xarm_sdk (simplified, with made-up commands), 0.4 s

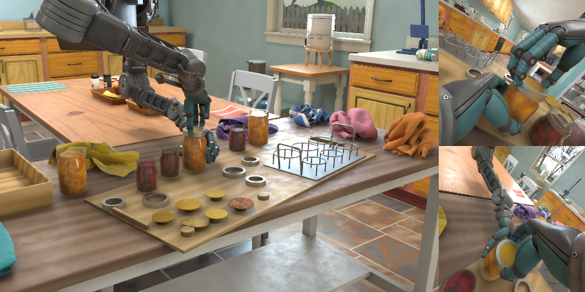R 336 -194 133, 0 -1 -100, 10 100 -1, 62, tips 15 7 124, 24 84 125, 7 83 125, -10 43 56. L 335 -192 56, -10 -89 -44, -99 11 -2, 67, tips 15 -6 124, 21 -87 125, 4 -88 125, -13 -86 121. Base. Camera 607 -1502 496, -14 94 -30, 99 15 1
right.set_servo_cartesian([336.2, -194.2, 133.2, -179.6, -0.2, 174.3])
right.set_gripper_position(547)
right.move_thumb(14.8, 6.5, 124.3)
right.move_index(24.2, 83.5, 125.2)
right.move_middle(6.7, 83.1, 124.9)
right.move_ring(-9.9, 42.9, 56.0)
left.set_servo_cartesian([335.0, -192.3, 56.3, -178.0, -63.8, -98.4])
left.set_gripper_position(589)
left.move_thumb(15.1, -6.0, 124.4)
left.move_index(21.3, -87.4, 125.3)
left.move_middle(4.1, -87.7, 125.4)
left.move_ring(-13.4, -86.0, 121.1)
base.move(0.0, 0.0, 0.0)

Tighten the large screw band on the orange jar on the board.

right.set_servo_cartesian([337.0, -193.2, 132.0, -180.1, -0.5, 154.0])
right.set_gripper_position(419)
right.move_thumb(15.8, 27.6, 123.2)
right.move_index(22.7, 74.0, 124.7)
right.move_middle(6.3, 73.5, 123.4)
right.move_ring(-9.9, 43.4, 56.1)
left.set_servo_cartesian([335.0, -191.1, 56.3, -177.8, -63.8, -98.4])
left.set_gripper_position(457)
left.move_thumb(15.1, -43.0, 118.4)
left.move_index(19.9, -66.5, 123.3)
left.move_middle(4.3, -76.7, 124.3)
left.move_ring(-12.4, -80.0, 121.1)
